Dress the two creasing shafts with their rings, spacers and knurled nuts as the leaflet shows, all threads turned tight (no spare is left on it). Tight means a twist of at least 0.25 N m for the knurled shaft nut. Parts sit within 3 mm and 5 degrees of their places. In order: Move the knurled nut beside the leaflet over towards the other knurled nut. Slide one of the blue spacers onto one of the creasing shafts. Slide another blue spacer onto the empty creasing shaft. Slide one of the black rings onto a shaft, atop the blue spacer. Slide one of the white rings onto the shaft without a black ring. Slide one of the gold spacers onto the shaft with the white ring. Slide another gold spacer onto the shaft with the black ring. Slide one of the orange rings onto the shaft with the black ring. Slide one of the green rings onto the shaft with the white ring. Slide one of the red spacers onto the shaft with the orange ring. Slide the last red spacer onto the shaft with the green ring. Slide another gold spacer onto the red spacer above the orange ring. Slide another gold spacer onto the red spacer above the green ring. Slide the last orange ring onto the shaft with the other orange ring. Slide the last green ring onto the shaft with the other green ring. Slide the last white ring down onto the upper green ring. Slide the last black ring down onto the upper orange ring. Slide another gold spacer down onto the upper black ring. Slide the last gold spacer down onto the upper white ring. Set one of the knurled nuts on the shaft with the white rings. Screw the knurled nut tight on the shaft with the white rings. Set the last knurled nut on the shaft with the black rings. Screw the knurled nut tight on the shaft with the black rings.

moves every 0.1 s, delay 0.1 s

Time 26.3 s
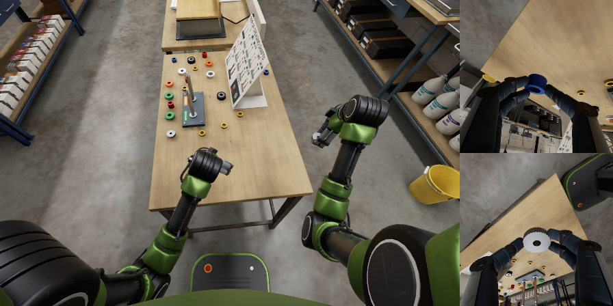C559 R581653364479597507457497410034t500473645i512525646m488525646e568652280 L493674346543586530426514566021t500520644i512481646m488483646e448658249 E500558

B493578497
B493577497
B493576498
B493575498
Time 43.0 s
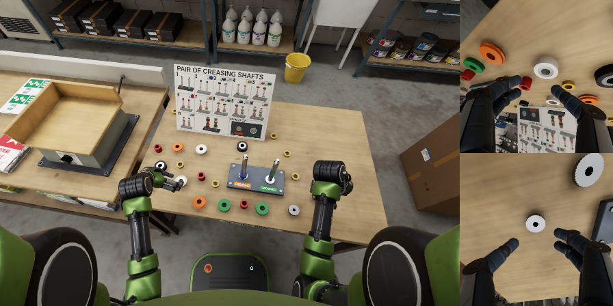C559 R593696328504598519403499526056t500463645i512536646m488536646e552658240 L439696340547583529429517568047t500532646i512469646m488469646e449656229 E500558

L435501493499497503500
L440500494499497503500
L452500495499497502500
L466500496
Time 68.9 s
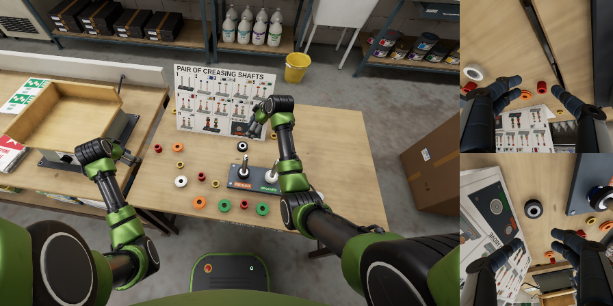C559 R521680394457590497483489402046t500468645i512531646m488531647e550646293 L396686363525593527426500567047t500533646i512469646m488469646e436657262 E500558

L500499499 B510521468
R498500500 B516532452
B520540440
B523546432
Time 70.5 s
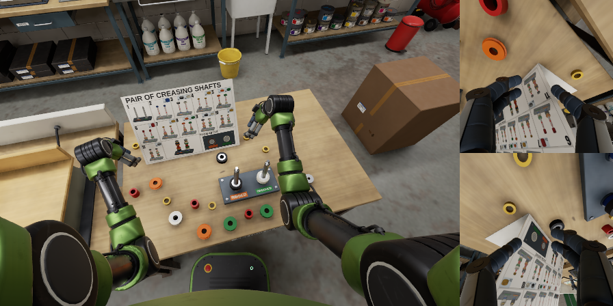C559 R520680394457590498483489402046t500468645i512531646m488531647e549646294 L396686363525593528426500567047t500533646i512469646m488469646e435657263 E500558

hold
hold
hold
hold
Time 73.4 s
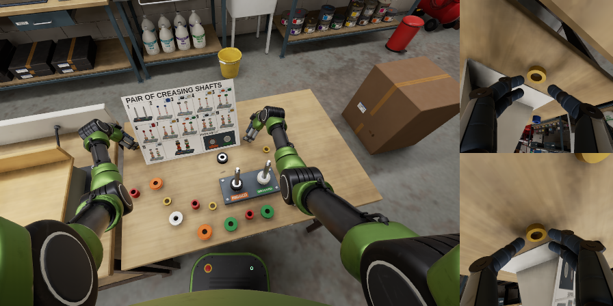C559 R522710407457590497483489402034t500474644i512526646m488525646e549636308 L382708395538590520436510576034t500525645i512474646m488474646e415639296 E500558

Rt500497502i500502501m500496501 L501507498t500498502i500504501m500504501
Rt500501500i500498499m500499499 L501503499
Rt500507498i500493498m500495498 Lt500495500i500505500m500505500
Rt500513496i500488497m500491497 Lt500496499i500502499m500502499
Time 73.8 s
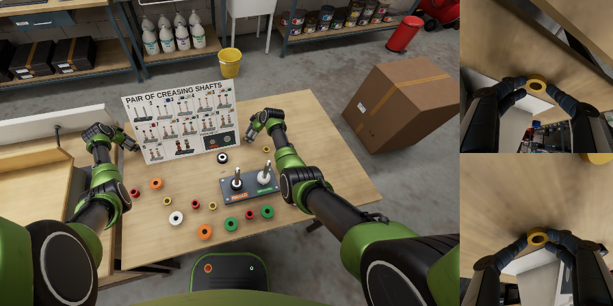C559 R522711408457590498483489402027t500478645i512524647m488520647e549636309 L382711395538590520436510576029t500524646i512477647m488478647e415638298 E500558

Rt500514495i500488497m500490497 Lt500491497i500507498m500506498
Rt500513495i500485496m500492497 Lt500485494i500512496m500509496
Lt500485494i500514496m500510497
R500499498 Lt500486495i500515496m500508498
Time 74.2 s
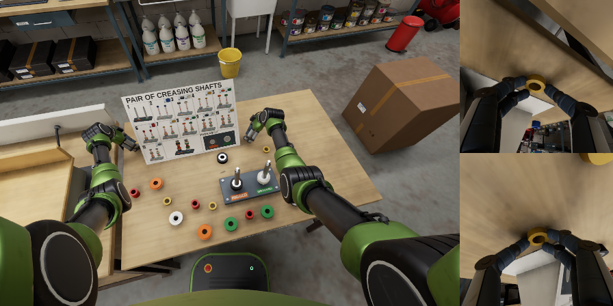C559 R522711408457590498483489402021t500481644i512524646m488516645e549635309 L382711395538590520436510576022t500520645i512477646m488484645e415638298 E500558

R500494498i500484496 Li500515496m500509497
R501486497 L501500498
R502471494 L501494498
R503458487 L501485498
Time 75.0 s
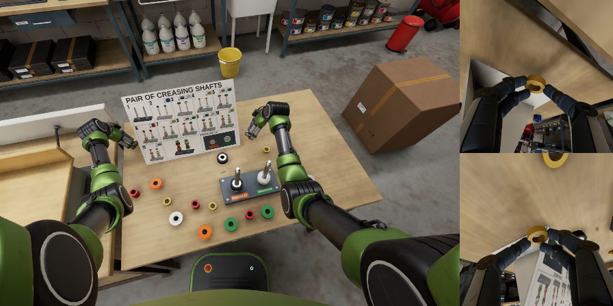C559 R523695401458591498482490402018t500483644i512524647m488512644e551643298 L382703393538591520436510576021t500519644i512478647m488484646e416640294 E500558

R510451457499502501500 L502435479500503500500t500488496i500513496m500508497
R510452457t500510497i500484495m500498499 L503436478500503500500t500486495i500514495m500509496
R511452457499501500500t500509497i500485495m500499499 L508437476499504500500t500487495
R511453456499501500500t500508498 L516440474499504499500
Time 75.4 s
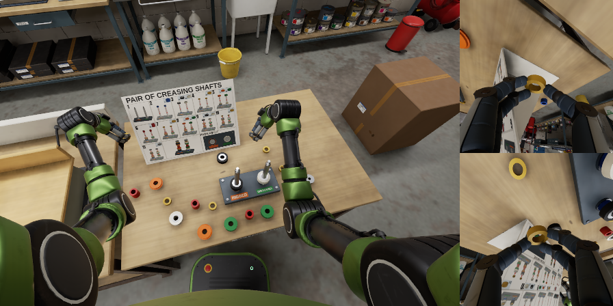C559 R526678387457590500479490403017t500483644i512524647m488511645e552649287 L382681388538591519438509578021t500519645i512478646m488484646e417643290 E500558

R511456454499502500500i500486496m500500499 L529447472499504499500
R512459451t500507497i500484495m500500501 L541456471500504499500
R513466447499502500500t500507497 L552468472499504500500
R514474443i500485495 L558479473499504500500
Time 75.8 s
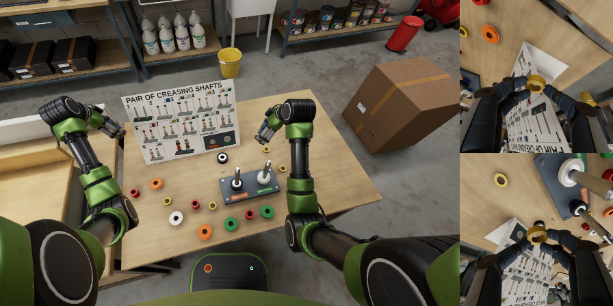C559 R530663372457590501477490403018t500483644i512523647m488512644e553653279 L390663379539591517441510580021t500519644i512478646m488484646e420646287 E500558

R514485442499502500500t500506498i500486496m500498499 L563489476499504499500
R513494445 L565495477500504499500
R510500456i500487496m500499499 L565498478500504499500
R507503469 L565499478
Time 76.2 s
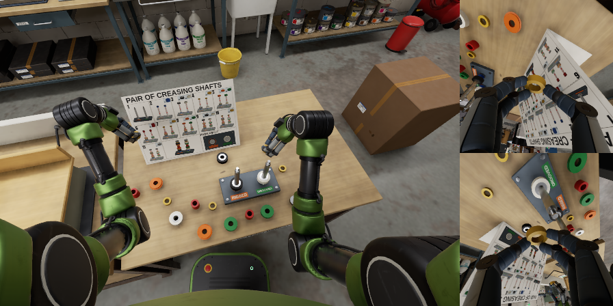C559 R534656353457590502475490404017t500482644i512523647m488511645e554656266 L410657370539591516445510583021t500519644i512478646m488484646e429651280 E500558

R504503483 L564500478499503499500
L565500478499503499500t500490497i500513496m500508496
L565500478500504500500t500492498i500512497m500507497
Rt500508498i500486496m500498499 L564500478500503500500t500493498i500511497
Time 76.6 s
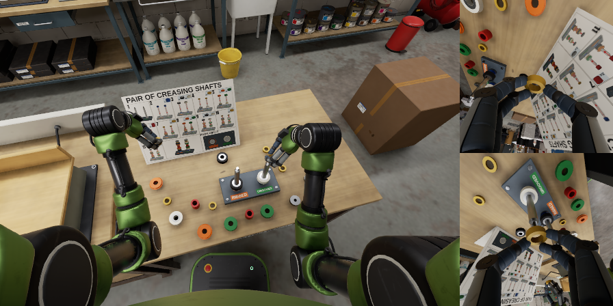C559 R536657346457590501475489404017t500482644i512522647m488511644e554657259 L432657363540591514447510584021t500519644i512478646m488484645e437655272 E500558

L564500478500503500500t500491498
L564500477500503499500t500489497i500512497m500508497
L564500477500503499500t500492498i500511497m500506497
Rt500506498i500489497m500500501 L564500478500503499500
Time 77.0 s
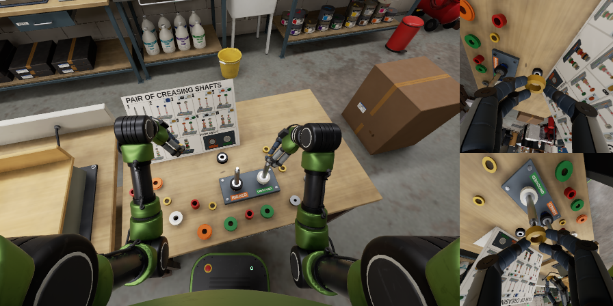C559 R535657345457590501475489404017t500482645i512521647m488511644e554657259 L454658356540591513450510586021t500520645i512478646m488484645e443657264 E500558

Ri500490497m500501500 L564500478500503499500i500510497
Rt500505498m500501500 L564500478499503499500
Rt500504499i500491497m500501500 L563500478499503499500
Ri500490497 L563500478500503500500t500490497i500511497m500507497
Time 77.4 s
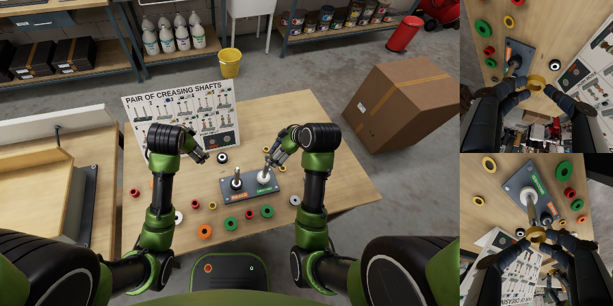C559 R535657346457590501475489404017t500482645i512521647m488511644e554657259 L476658348540591511453510588022t500520645i512478646m488484645e446657259 E500558

L561500479500503500500t500489496i500512496m500508496
Rt500505499 L558500479500503499500t500487495i500514496m500510496
L546499483500503499500t500492497i500510497m500506497
L532499488
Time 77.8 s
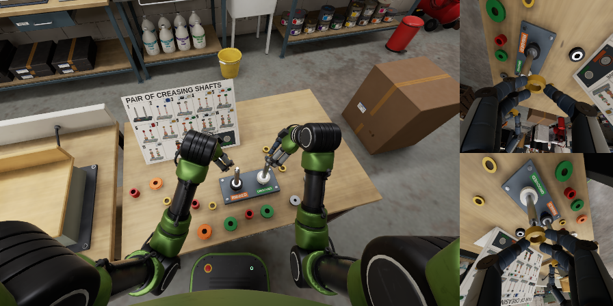C559 R535657346457590501475489404017t500482645i512521646m488512644e554657260 L497658341540591510456510589021t500520645i512479646m488484645e450657259 E500558

Ri500492498 L517499493
Rt500505499m500501501
Rt500504499m500502501
Ri500492498
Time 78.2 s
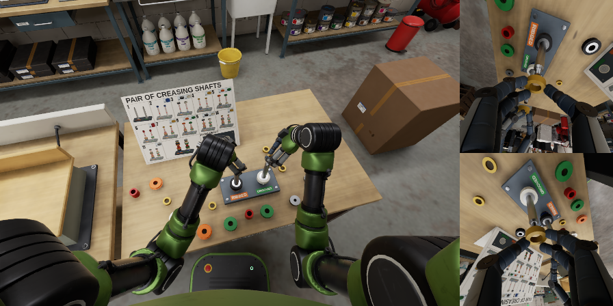C559 R535657346457590501475489404018t500481646i512521647m488512645e554657259 L506658338541591509458510590022t500520645i512479646m488484645e451657260 E500558

Rt500504499i500493498
Rt500503499m500502500
Ri500493498
R499499499i500493498 L499500499
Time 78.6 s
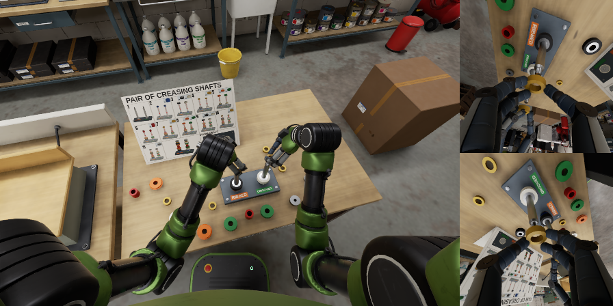C559 R535657346457590501475489404021t500480646i512522647m488514645e554657259 L506658338541591509458510590022t500520645i512479646m488484645e452657260 E500558

Rt500506498i500492498m500499500 L498500499
Rt500508497i500491497m500498499
Rt500509497i500490497m500497499
R499500498
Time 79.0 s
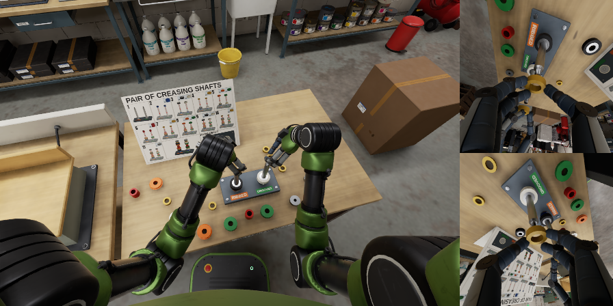C559 R535657346457590501475489404021t500480645i512523647m488513645e554657260 L506658338541591509458510590022t500520645i512479646m488484645e451657260 E500558

Ri500488497m500498500
hold
R499502500 L499502499499500500500
R498507500499501500500i500489497 L498507499498500501500
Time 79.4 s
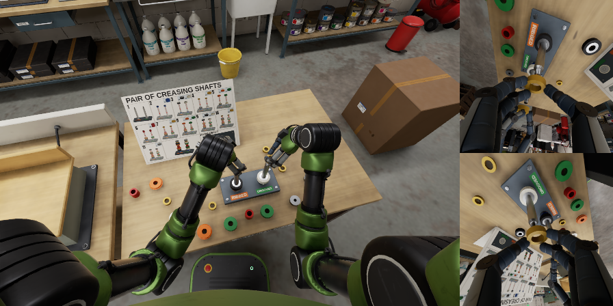C559 R535657345457590501475489404019t500481645i512523647m488512645e554657259 L506658338541591509458510590022t500520645i512479646m488484645e451657260 E500558

R497513500498501499500t500507498 L497513499497500502500
R497517500498500499500t500506498m500501500 L497516499
R498518500i500490497 L498518498498500501500
R499519499 L499518498
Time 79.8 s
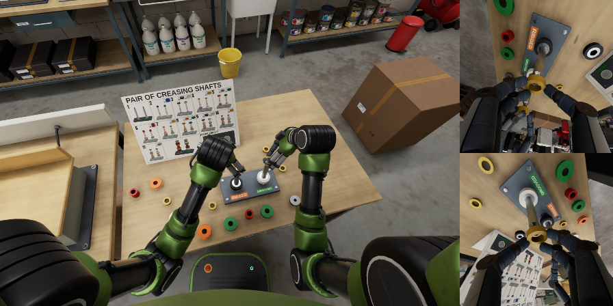C559 R534662346458591499474487404020t500481645i512523647m488512645e554658258 L505663338540592506458512590022t500520645i512479646m488484645e451657259 E500558

R499524499 L499524498
R500533499i500489497 L499534499
R500544499 L499545499t500491498i500511497m500507497
R499553499 L499553499t500492498i500510497
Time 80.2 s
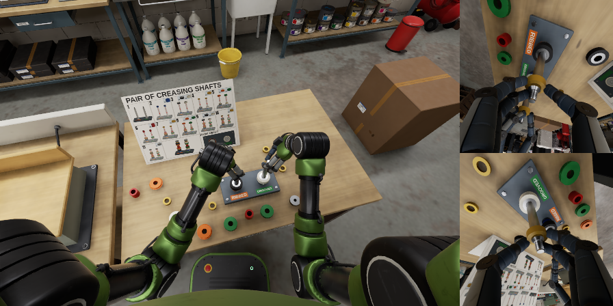C559 R534671346458591499475487404020t500481645i512523647m488512645e554658254 L505672338540592505458513590022t500520645i512479646m488484645e448658256 E500558

R499553499 L499553499t500490497i500511497m500508497
R499548499m500499500 L499547499t500488496i500512496m500509496
R500537499 L499536499t500487496i500514496m500511496
R500525499 L499523499501500500500
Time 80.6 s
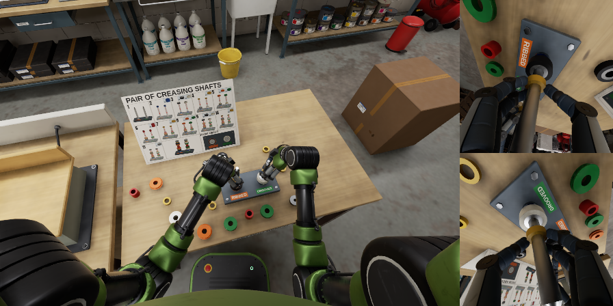C559 R534689346458591499475487404020t500481645i512523647m488512645e554658247 L505689338540592505458513590021t500520645i512479646m488484645e445658250 E500558

R499514499t500503499i500494498 L499513499t500494498i500507498m500505498
R499506498t500499500i500499500m500501500 Lt500501500i500499500m500500499
Rt500499500i500502500m500502500 Lt500502500i500498500m500498500
Rt500497500i500503500m500504500 Lt500503500i500498500m500497500
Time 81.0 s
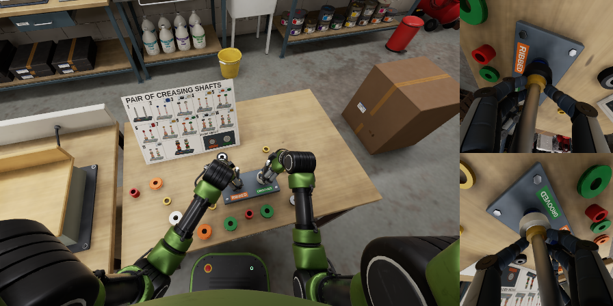C559 R534694346458591499475487404021t500480645i512524647m488512645e554658245 L505694338539592506458512590023t500521645i512477647m488483645e444658249 E500558

Rt500496500i500504500m500505500 L500500499t500504500i500497500m500496500
Rt500492500i500507500m500512501 Lt500509501i500493500m500491501
Rt500489500i500505499m500513501 Lt500511500m500491501
R500500500t500489500m500511501 Li500496500m500492501
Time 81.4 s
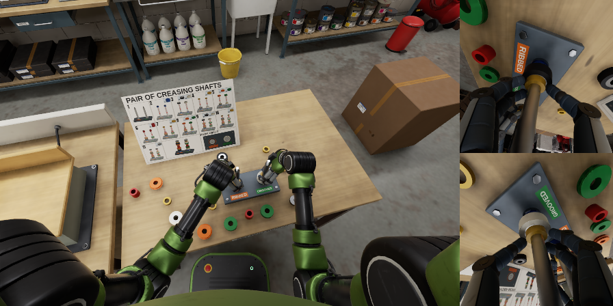C559 R534694346458591499475487404034t500474645i512529647m488521645e554658245 L505694338539592506458512590035t500527645i512472647m488477646e444658249 E500558

Rt500496500i500500499 Lt500503500i500499500
hold
Rt500502500m500502500 Lt500499500
Lt500499500
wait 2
R504495497 L496495497
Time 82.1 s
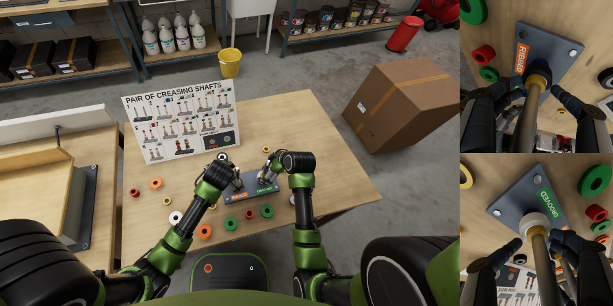C559 R534694346458591499475487404044t500469645i512530646m488530646e554658245 L505694338539592506458512590044t500531645i512470647m488471646e444658249 E500558

R509489495t500495500i500505500m500505500 L490489494t500504500i500496500m500495500
R517481486t500489500i500511500m500512500 L477481491500499500500t500513500i500487500m500486500
R522477476 L464477490t500513500i500487500m500486500
R521483460t500493500i500507500 L450483494501497501500i500490500
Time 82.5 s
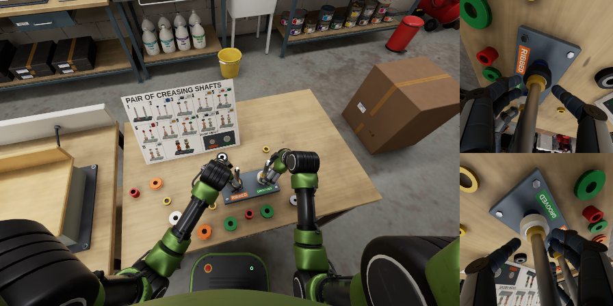C559 R537691345458591499474487404053t500464645i512534646m488534646e554658244 L502691337539592506458512590053t500536645i512466647m488466646e442658247 E500558

R514493448 L442494498501496501500
R501503441501500500500 L437503502501494501500
R489507441 L436507504501494501500
R474510447501500499500 L436508506501494501500
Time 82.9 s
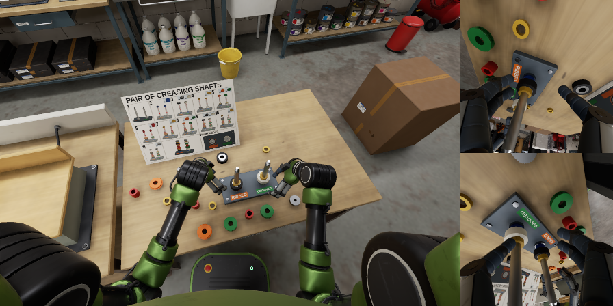C559 R542688330458591500474488404066t500458645i512541646m488541646e552656230 L484688336539592508454512588071t500545645i512456647m488457646e440658239 E500558

R462511454501500499500 L436509506501494502500
R452511462 L436509506501494502500
R448511468501500500500 L437509506502494502500
R444510473 L437508506502494502500
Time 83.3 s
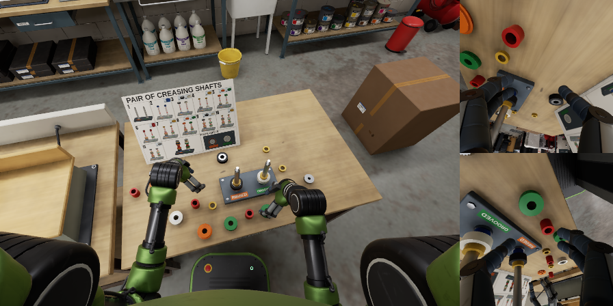C559 R531691313459591501474489404067t500457645i512541646m488541646e558650211 L462691339537592512448510585071t500545645i512456647m488456646e442657234 E500558

R443510476502500500500 L437509507501494502500
R444510479 L436509507501494502500
R447509481 L436509507501494502500
R458507485 L438508506501494502500
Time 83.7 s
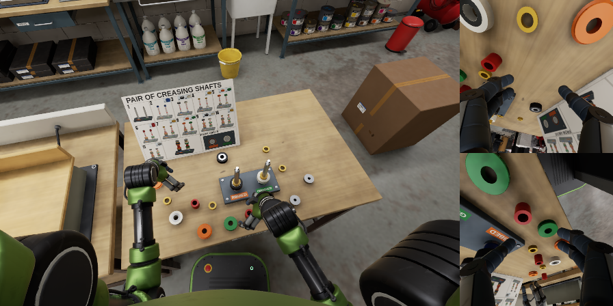C559 R512695305460592503474491404067t500457645i512541646m488541646e576649214 L440694341535592516442509581071t500545645i512456647m488456646e446657235 E500558

R470504489 L442507505501495502500
R484503494 L455505504501496501500
L469504502501497501500
R499500498 L484502500
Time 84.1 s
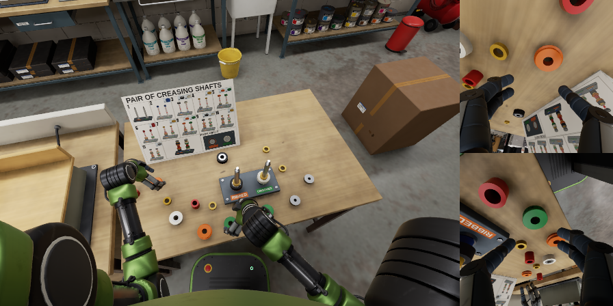C559 R500697301460591503474492404067t500457645i512541646m488541646e581651223 L420696343533593519437507577071t500545645i512456647m488456646e447658241 E500558

hold
hold
L500499500
hold
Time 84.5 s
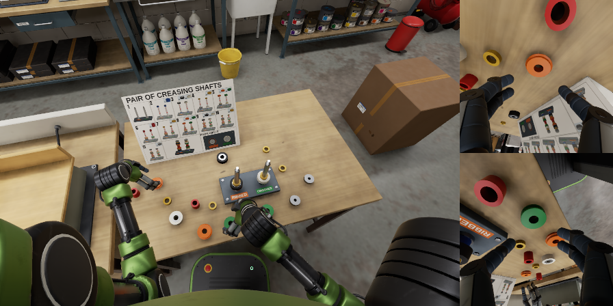C559 R500697301459591503474491404067t500457645i512541646m488541646e581651223 L416697344532593520436506576071t500545645i512456647m488456646e446658243 E500558

R500501499 L500501500
R500507499501500500500 L500507499
R501515499t500504500i500497500m500496500 L500515499t500496500i500504500m500504500
R502526499m500497500 L500525499i500502500m500503500
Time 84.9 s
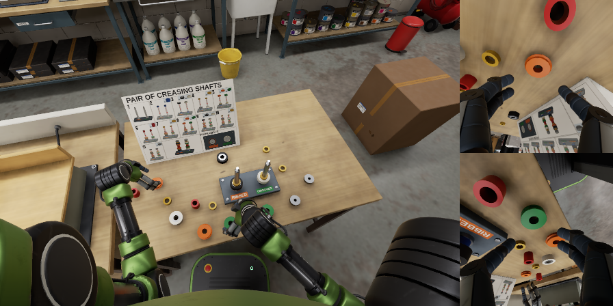C559 R500698300459591503474492404067t500457645i512541646m488541646e581651223 L416698344532593520436506576071t500545645i512456647m488456646e446658243 E500558

R502533499501500499500t500503500i500497500m500497500 L500532500500500501500t500497500i500503500m500503500
R502531499t500503500i500497500m500497500 L500530500t500497500i500503500m500503500
R501522499t500507499i500494500m500494500 L500522500t500493499i500506499m500506500
R500512499t500507500i500493500m500493500 L500512499t500493500i500507500m500507500
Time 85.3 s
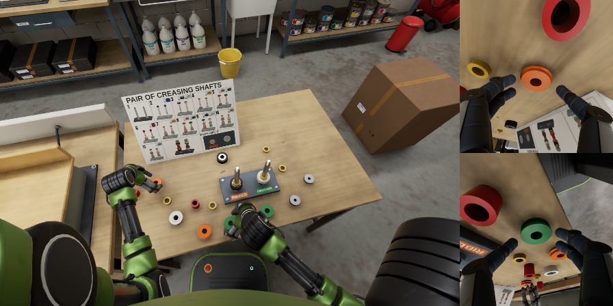C559 R501708300460592504474493404058t500462645i512537646m488538646e582650223 L416708344532593519436506576063t500540645i512460647m488460646e447658242 E500558

R500506499t500501500i500499500m500499500 L500506499t500489500i500512500m500512500
Rt500505500i500496500m500496500 Lt500498500i500502500m500502500
Rt500509498i500492499m500493499 Lt500496500i500503500m500502500
Rt500511498i500491499m500491499 Li500503499
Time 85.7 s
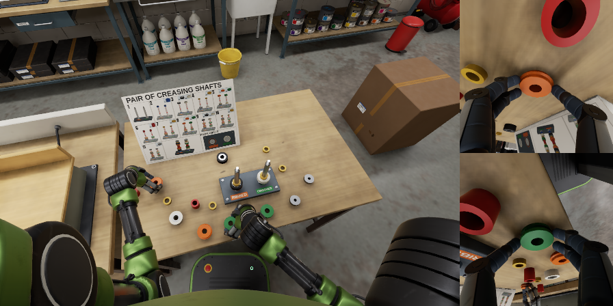C559 R501711300460592504474493404048t500468645i512533646m488532646e582650223 L415711344531593519436506576049t500533645i512466647m488468646e447658242 E500558

Rt500511498i500490498m500492499 Lt500494499i500506499m500504499
hold
Ri500489498 Lm500503500
Li500506499
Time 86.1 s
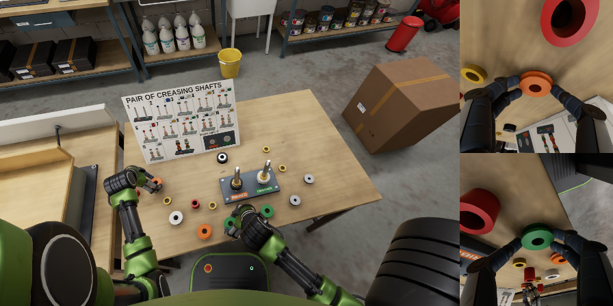C559 R501711300460592504474493404044t500470645i512532647m488529646e582650223 L415711344531593519436506576045t500531645i512467646m488470646e447658242 E500558

R500500499
R500494499 L500499499
R501485500
R504468504
